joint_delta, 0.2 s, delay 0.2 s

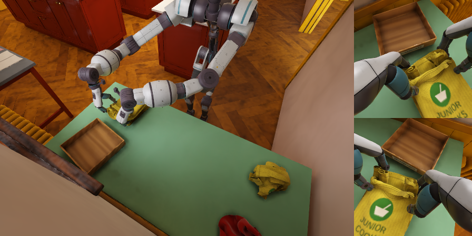R joints 72 40 -34 70 63 -93 22, 793 -365 77, -50 28 -82, 85 -2 -53, 33, tips 22 31 153, 30 85 154, 6 83 154. L joints 91 -2 -69 50 67 -80 47, 807 -217 75, -55 -19 -81, -83 13 54, 33, tips 21 -31 153, 30 -85 155, 6 -84 154. Torso joints 486. Base. Camera 1232 350 974, -51 -26 -82, -48 88 2

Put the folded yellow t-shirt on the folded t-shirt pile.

R506498498494499494499499t500501500i500499501m500502500 L510501482497520507502501t500500500i500501500m500496501 B500500500
